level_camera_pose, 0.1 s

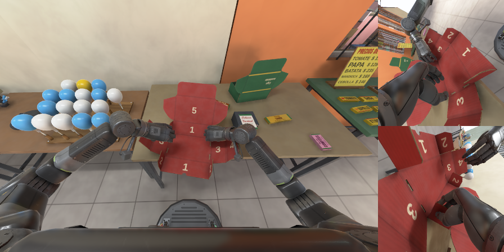R 119 582 391, 0 83 56, -100 -1 1, 0, tips 16 39 123, 27 53 125, 4 49 125, -12 48 121, -27 49 109. L -118 510 329, 1 92 40, -100 -2 6, 32, tips 15 -23 124, 21 -70 125, 4 -70 125, -12 -71 122, -28 -72 109. Base. Head 0 50. Camera 632, 0 78 63, 100 0 0
R530645348500583556400499501000t500500500i500500500m500500500r500500500l500500500 L471627332501592540400498506032t500500500i500500500m500500500r500500500l500500500 B500500500 E500500

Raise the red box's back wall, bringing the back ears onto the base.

R530648347500584554400500500000t503530485i494485493m501492496r500498499l499500500 L471627341501597525400499510033t500501500i500499500l500498500 E500499
